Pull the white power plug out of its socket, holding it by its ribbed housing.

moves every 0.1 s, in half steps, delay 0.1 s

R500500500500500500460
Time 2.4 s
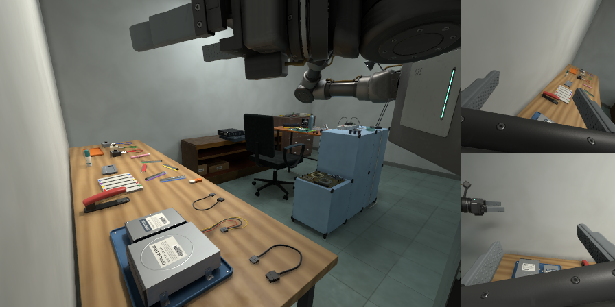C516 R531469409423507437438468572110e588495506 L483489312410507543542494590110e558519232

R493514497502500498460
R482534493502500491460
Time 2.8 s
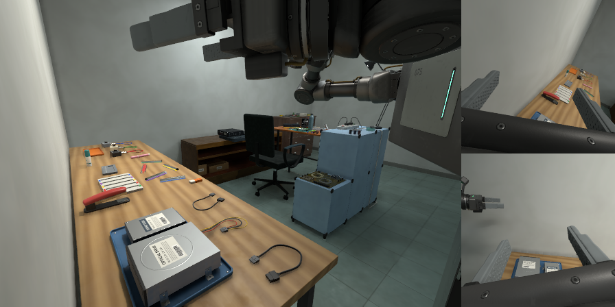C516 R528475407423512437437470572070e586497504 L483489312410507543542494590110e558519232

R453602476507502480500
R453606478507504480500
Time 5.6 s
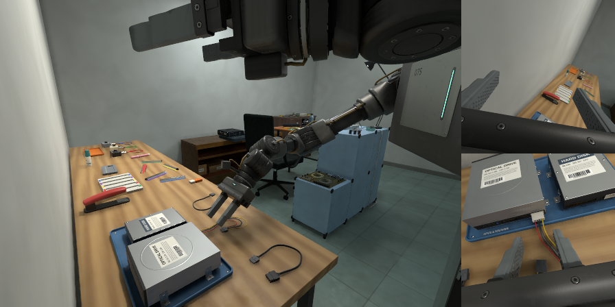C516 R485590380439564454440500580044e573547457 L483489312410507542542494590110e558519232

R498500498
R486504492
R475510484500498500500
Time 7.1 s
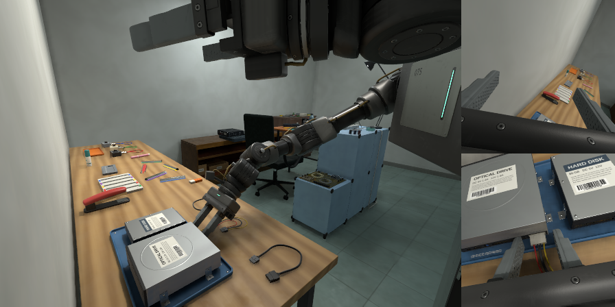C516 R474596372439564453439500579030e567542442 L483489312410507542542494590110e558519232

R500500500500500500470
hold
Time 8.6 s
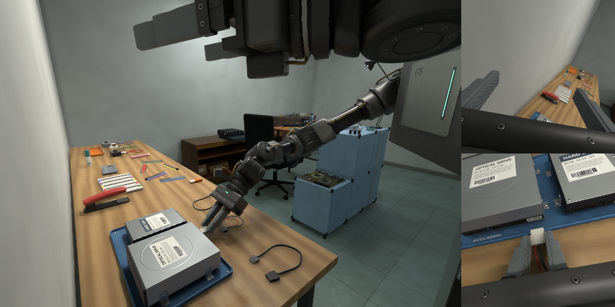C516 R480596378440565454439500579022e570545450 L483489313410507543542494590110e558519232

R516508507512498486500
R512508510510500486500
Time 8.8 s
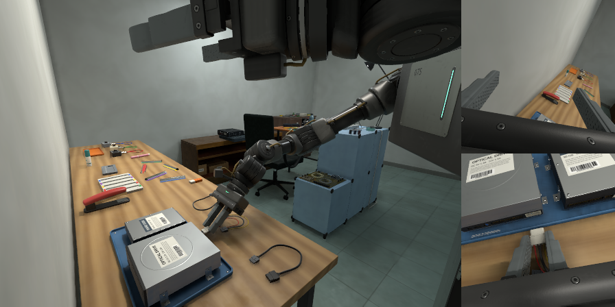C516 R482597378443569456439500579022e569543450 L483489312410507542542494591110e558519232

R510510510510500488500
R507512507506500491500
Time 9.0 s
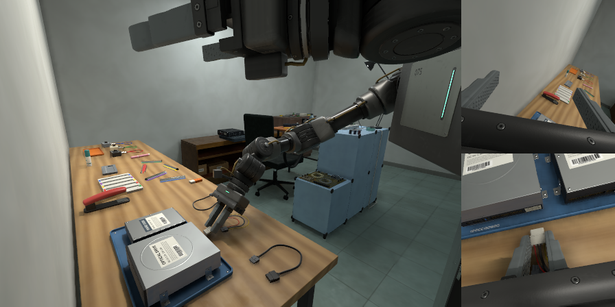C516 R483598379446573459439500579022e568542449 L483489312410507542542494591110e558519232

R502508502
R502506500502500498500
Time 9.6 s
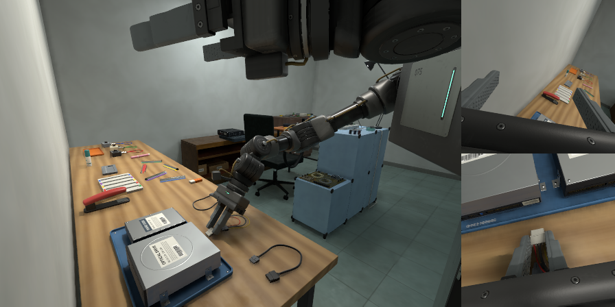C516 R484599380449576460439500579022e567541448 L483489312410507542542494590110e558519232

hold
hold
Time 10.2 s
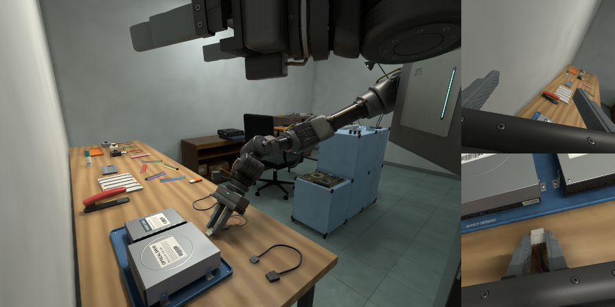C516 R484599380449576460439500579022e567541448 L483489312410507542542494590110e558519232

hold
R500504500500500500528
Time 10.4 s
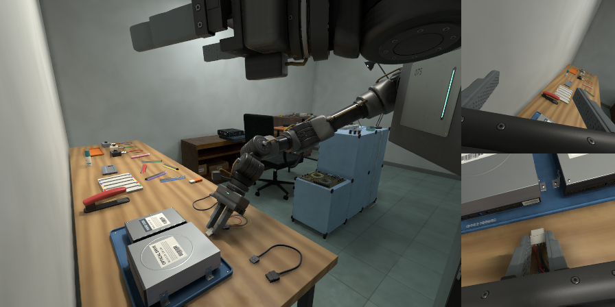C516 R484599380449576460439500579022e567541448 L483489312410507542542494590110e558519232

hold
hold
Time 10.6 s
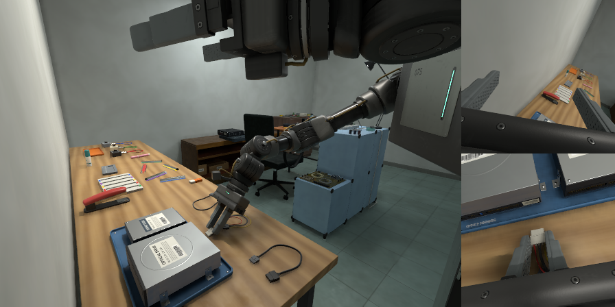C516 R484599380448576460439500579022e567542448 L483489312410507542542494590110e558519232

hold
R500498500
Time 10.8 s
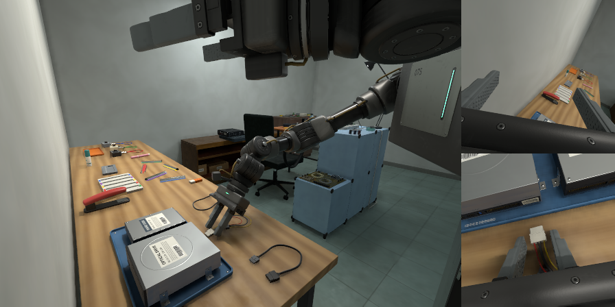C516 R484599380449576460439500579049e567542448 L483489312410507543542494590110e558519232

hold
R503490504
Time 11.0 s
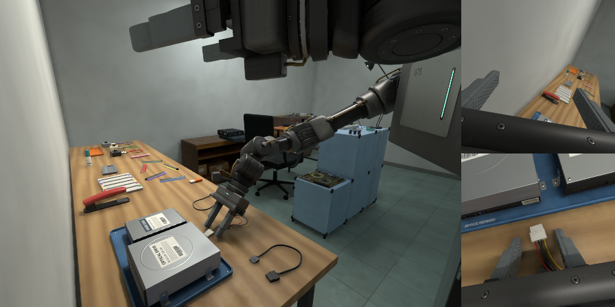C516 R484599380449576460439500579050e567542448 L483489312410507543542494590110e558519232

R505476505498500502500
R514452512497500505500e508502533
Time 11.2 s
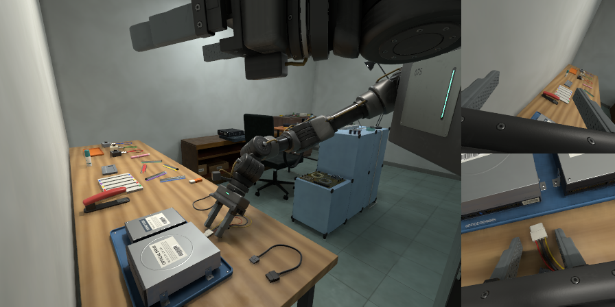C516 R484598380448576460439500579050e568541449 L483489312410507543542494590110e558519232

R526432518495500507500e515504550
R534420528493500507500
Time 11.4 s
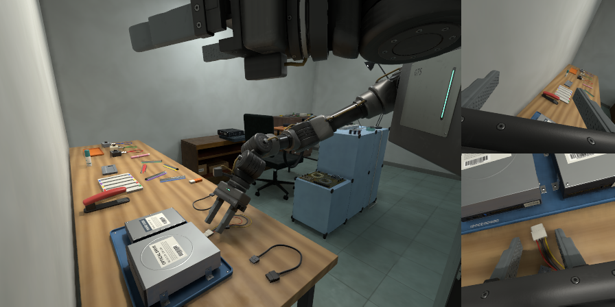C516 R485593381447574459439500579050e569542454 L483489312410507543542494590110e558519232

R541416533491500508500
R539426534493500507500
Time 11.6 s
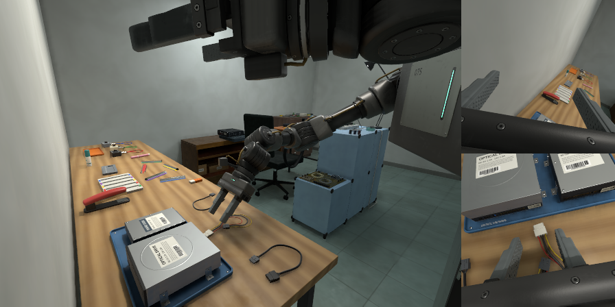C516 R489585384445572458439500579050e571541461 L483489312410507543542494590110e558519232

R533444526495500507500
R521466516
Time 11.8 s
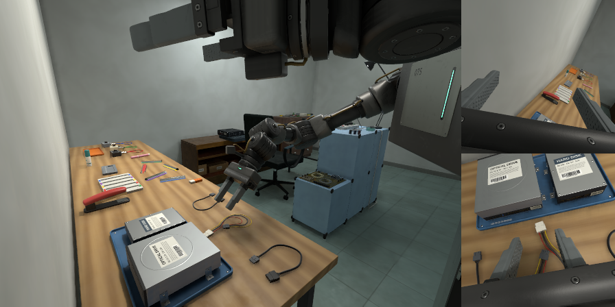C516 R493578387443569456439500579050e573541466 L483489312410507543542494590110e558519232

hold
R502496502
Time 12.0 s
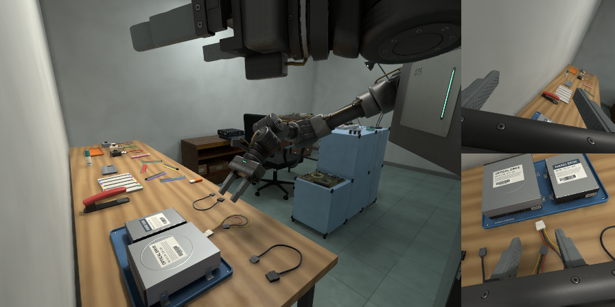C516 R495575389442568456439500579050e573541468 L483489312410507543542494590110e558519232

hold
hold
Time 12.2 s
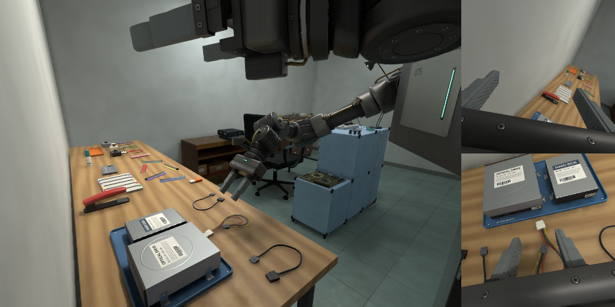C516 R495575389442569456439500579050e573541468 L483489312410507543542494590110e558519232

hold
hold
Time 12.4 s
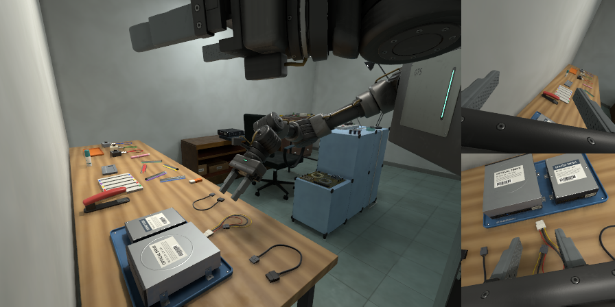C516 R495575389442569456439500579050e573541468 L483489312410507543542494590110e558519232

hold
hold
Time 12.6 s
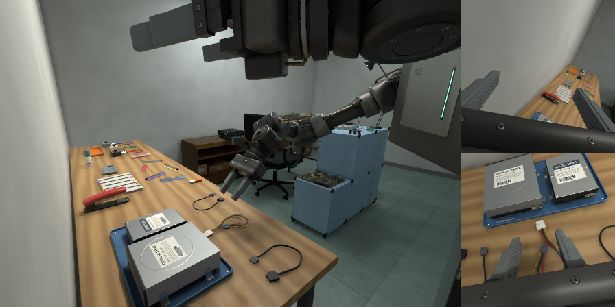C516 R495575389442569456439500579050e573541468 L483489312410507543542494590110e558519232

hold
hold
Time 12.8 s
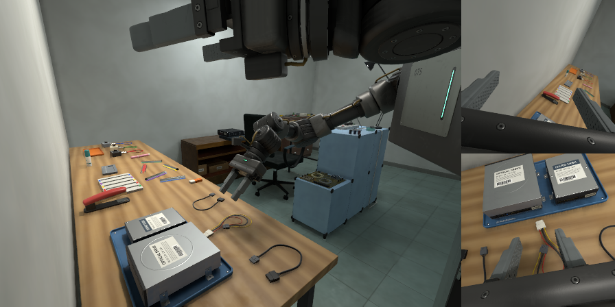C516 R495575389442569456439500579050e573541468 L483489312410507543542494590110e558519232

hold
hold
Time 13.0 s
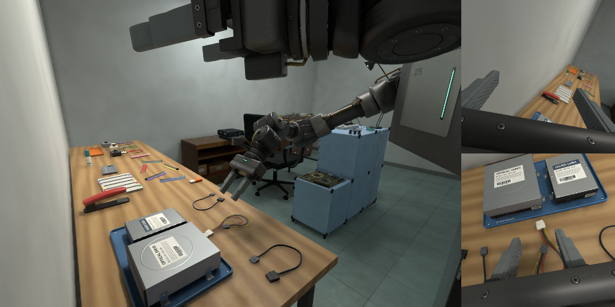C516 R495575389442569456439500579050e573541468 L483489312410507543542494590110e558519232

done
